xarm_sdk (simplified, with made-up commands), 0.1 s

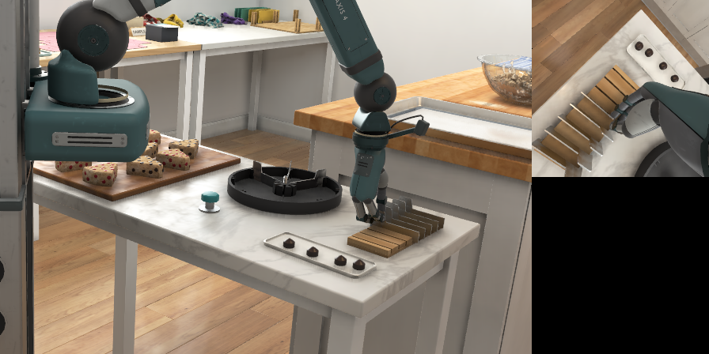R 595 15 46, 48 39 -79, -59 -52 -62, 3, tips 15 38 124, 24 56 125, 6 57 125. Base. Camera 57 -1306 534, 22 93 -30, 98 -21 8
arm.set_servo_cartesian([595.0, 15.4, 45.8, -141.9, -0.9, -49.3])
arm.set_gripper_position(29)
arm.move_thumb(15.0, 38.4, 124.2)
arm.move_index(23.5, 56.1, 125.5)
arm.move_middle(6.1, 57.1, 125.0)
base.move(0.0, 0.0, 0.0)

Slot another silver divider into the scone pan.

arm.set_servo_cartesian([594.3, 17.7, 49.3, -138.5, -3.9, -49.4])
arm.set_gripper_position(0)
arm.move_thumb(16.0, 45.2, 122.3)
arm.move_index(22.6, 52.6, 124.4)
arm.move_middle(5.8, 53.5, 124.0)
base.move(0.1, 0.0, 0.0)
